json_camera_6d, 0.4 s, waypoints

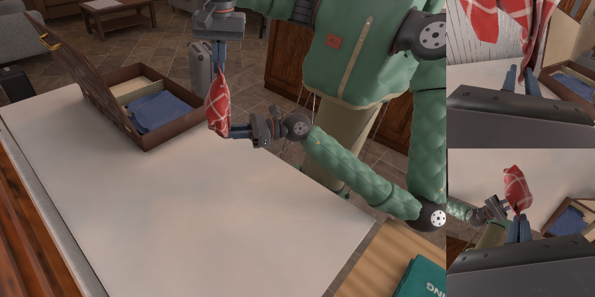R -10 -198 656, -1 74 67, -99 -9 8, 2. L 11 -49 804, -100 6 -2, -6 -67 74, 18. Base. Camera 736, 1 -74 -67
{"right": {"position": [-0.010, -0.198, 0.656], "rotation": [-0.118, 0.664, -0.738, -0.993, -0.089, 0.079], "gripper": 0.002}, "left": {"position": [0.011, -0.049, 0.804], "rotation": [-0.037, -0.741, -0.671, -0.056, -0.669, 0.742], "gripper": 0.018}, "base": [0.000, 0.000, 0.000]}

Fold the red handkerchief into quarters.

{"right": {"position": [-0.010, -0.198, 0.656], "rotation": [-0.119, 0.664, -0.738, -0.993, -0.090, 0.079], "gripper": 0.000}, "left": {"position": [0.005, -0.049, 0.803], "rotation": [-0.029, -0.741, -0.671, -0.056, -0.669, 0.741], "gripper": 0.008}, "base": [0.000, 0.000, 0.000]}
